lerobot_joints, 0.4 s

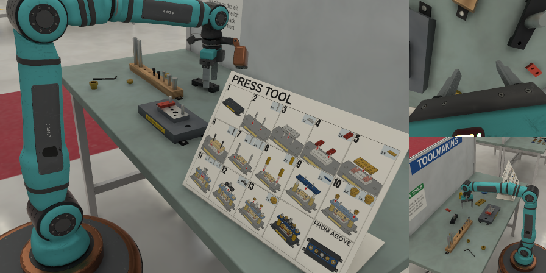R joints 20 0 100 0 80 56, 624 -206 955, 0 0 -100, 97 24 0, 80. Base. Camera -460 -871 1418, 74 47 -48, 54 -84 3
{"j1.pos": 20.1, "j2.pos": 0.5, "j3.pos": 99.7, "j4.pos": -0.1, "j5.pos": 79.9, "j6.pos": 56.1, "grip.pos": 72, "forward.pos": 0.0, "left.pos": 0.0, "turn_left.pos": 0.0}

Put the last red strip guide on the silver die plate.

{"j1.pos": 18.7, "j2.pos": 14.0, "j3.pos": 86.2, "j4.pos": 0.0, "j5.pos": 79.7, "j6.pos": 92.5, "grip.pos": 72, "forward.pos": -0.2, "left.pos": -0.1, "turn_left.pos": 0.0}
